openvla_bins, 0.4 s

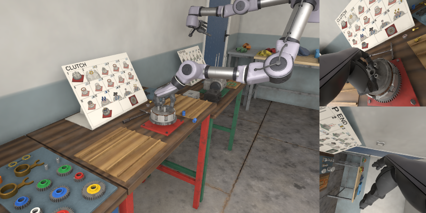R 354 -553 1655, 85 32 41, -19 -54 82, 96, tips 15 -12 123, 26 105 124, 5 106 125, -16 106 122, -40 102 103. L 13 12 996, -6 92 39, 97 14 -18, 9, tips 15 -29 108, 22 -60 110, 5 -45 63, -12 -43 55, -28 -40 51. Base. Camera 492, 2 -92 -40

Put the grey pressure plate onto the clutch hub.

128 128 128 128 128 128 255 128 128 128 128 128 128 128 128 128 128 128 128 128 128 128 128 128 128 128 128 128 31 127 132 129 128 124 130 128 128 129 128 128 128 128 128 128 128 128 128
